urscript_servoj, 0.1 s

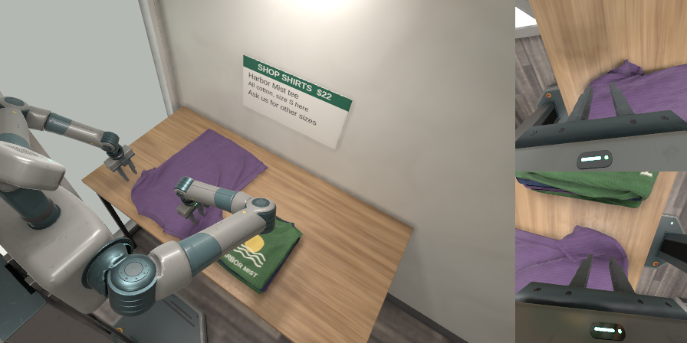R joints 71 16 -106 110 -120 78 10, 471 -2 112, 9 0 -100, -100 -1 -9, 40. L joints 79 70 -118 114 -117 55 -36, 460 437 105, 9 0 -100, 100 -1 9, 42. Torso joints 936. Base. Camera 31 -583 1319, 53 33 -78, 57 -82 4
servoj([1.2477, 0.2849, -1.8497, 1.9169, -2.0912, 1.3586, 0.1695]) # right
rq_move(175) # right
servoj([1.3812, 1.2271, -2.0561, 1.9977, -2.0400, 0.9549, -0.6335]) # left
rq_move(172) # left
set_torso([0.936])
set_base([0.000, 0.000, 0.0000])

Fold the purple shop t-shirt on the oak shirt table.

servoj([1.2885, 0.2740, -1.8196, 1.7444, -1.9534, 1.3093, -0.0144]) # right
rq_move(169) # right
servoj([1.4115, 1.1599, -2.0523, 1.8216, -1.8607, 0.9521, -0.8057]) # left
rq_move(164) # left
set_base([0.000, 0.000, 0.0003])
